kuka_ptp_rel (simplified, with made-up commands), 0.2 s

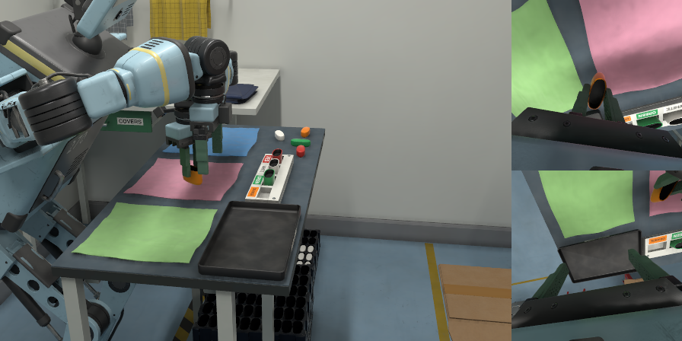R joints 148 48 -97 103 -72 97 -125, 505 -250 188, 0 0 -100, 0 100 0, 110. L joints 125 2 -84 98 92 -96 64, 412 -75 85, -1 0 -100, 53 85 -1, 26. Torso joints 296. Base. Camera 811 -1400 642, -17 91 -38, 98 18 -2

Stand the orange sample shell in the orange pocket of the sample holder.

L: PTP_REL {A1 -0.32, A2 0.36, A3 0.11, A4 -4.00, A5 -0.44, A6 -0.33, A7 -12.10}
L: GRIP(23.2)
